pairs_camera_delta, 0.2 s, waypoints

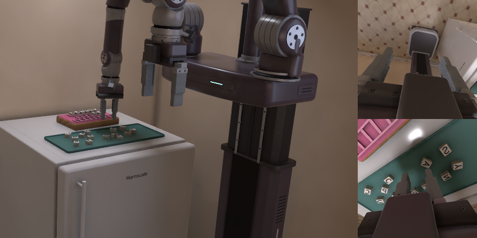R -267 -12 1843, -9 96 26, 94 -1 35, 32. L -39 -53 1095, -8 96 26, -65 -25 72, 94. Base. Camera 554, 8 -96 -26

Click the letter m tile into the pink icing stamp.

R: position x=+27 y=+22 z=-44 rotation rx=+1.9 ry=-23.3 rz=-6.3 | L: position x=+0 y=+0 z=+0 rotation rx=+0.1 ry=+0.0 rz=+0.1 | base forward=+0 left=+0 turn_left=+0.0
